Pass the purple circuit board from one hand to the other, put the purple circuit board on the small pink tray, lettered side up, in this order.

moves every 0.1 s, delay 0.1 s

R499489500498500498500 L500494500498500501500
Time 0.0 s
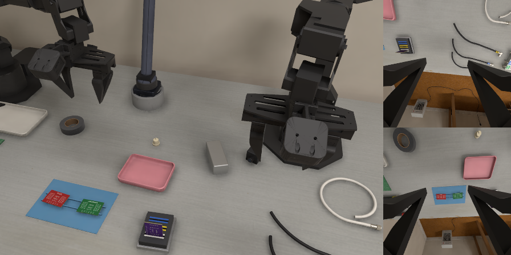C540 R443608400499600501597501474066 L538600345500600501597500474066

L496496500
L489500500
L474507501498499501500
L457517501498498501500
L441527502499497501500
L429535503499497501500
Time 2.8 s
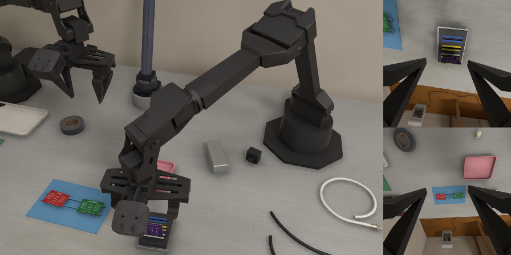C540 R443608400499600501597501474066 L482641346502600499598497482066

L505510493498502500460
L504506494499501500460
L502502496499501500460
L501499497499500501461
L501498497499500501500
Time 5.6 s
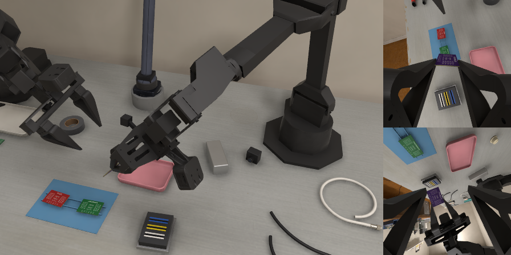C540 R450616380567573486538482591066 L465622366440578517549519585034

R510500486485491491500 L487470516520483514500
R507503490 L491473511513489511500
R504500494495498497500 L494476508507493508500
R501498497498500498500
hold
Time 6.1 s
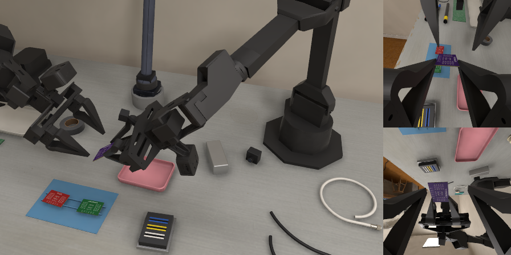C540 R453617375576562483524498597066 L461618372426564522527499596034

R500496498
hold
hold
R501493496
R503490493499500499500
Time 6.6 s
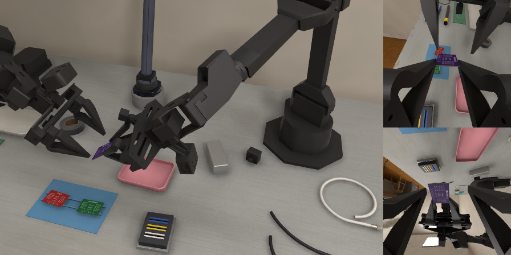C540 R453617375577562483523498597066 L460618372425563521526498597034

R506489490500499499500
R509488487500498499493
R509490486501498499500
R509491486501499499492
R507491489501499499500
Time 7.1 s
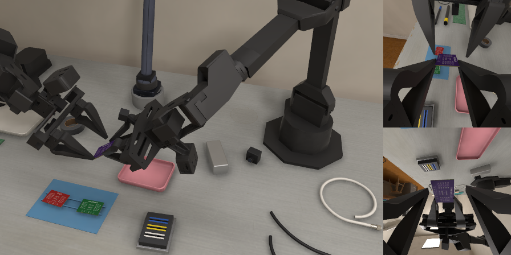C540 R456617372577563486522496597055 L460618372425563521526498597034

R505491491
hold
R502490495
hold
hold
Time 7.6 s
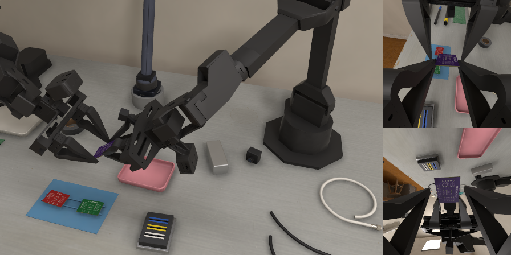C540 R458617370576563487521494598055 L460618372425563521526498597034

R500490497499500499460
R500490498499500499460
R500490498499500498460
R500490497498500498460
R500490497498501498464
hold
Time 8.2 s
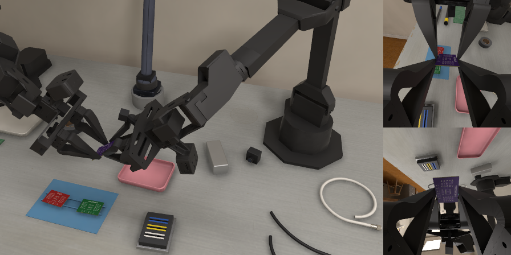C540 R458617370576563488521493598034 L460618372425563521526498597034

hold
hold
L499481503498500504513
hold
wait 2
L502480501498500504513
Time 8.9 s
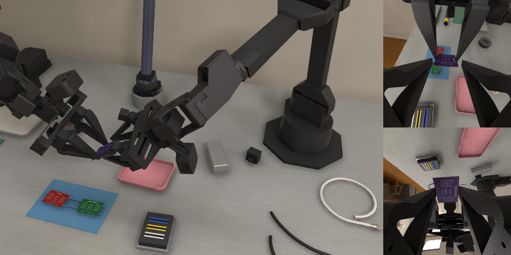C540 R458617370577563488521494598034 L460618372425563521526498597047

L505478501
R500492499498500500500 L513472499498500504510
R502494501499501501500 L526464495
R506500506500501506500 L540458492
R513508515501501513500 L554455490498499503500
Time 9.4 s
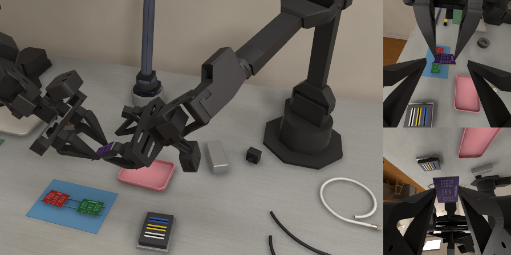C540 R457617370576564487521494598034 L463615372425563522526498597066

R520518523503501520500 L563454489
R525529531504501527500 L569455489
R528537535504500530500 L566459489
R529542537504500532500 L557464491
R527541535504500530500 L544471493
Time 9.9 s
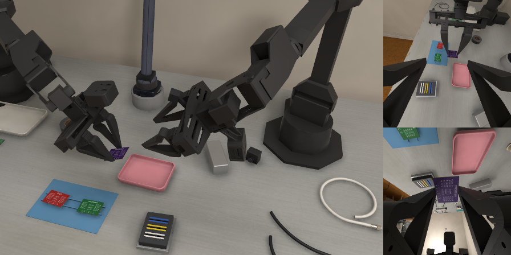C540 R463628378555583490526494596034 L485603368424562521525498597066

R523537531503500526500 L530477496
R517529523502500519500 L519483499
R512519514500500512500
R508509507499500506500
hold
